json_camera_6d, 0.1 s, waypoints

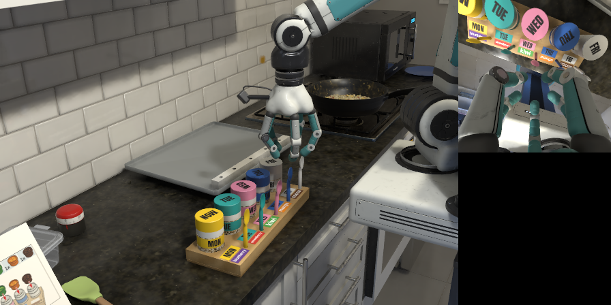R 131 -7 1093, 4 92 38, 91 -20 38, 48, tips 0 -32 147, 30 -9 146, 19 26 146, -18 26 147, -31 -10 146. Base. Camera 616, -4 -92 -38
{"arm": {"position": [0.131, -0.007, 1.093], "rotation": [-0.421, -0.332, 0.844, 0.906, -0.196, 0.375], "gripper": 0.048, "thumb": [0.000, -0.032, 0.147], "index": [0.030, -0.009, 0.146], "middle": [0.019, 0.026, 0.146], "ring": [-0.018, 0.026, 0.147], "little": [-0.031, -0.010, 0.146]}, "base": [0.000, 0.000, 0.000]}

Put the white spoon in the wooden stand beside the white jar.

{"done": true}
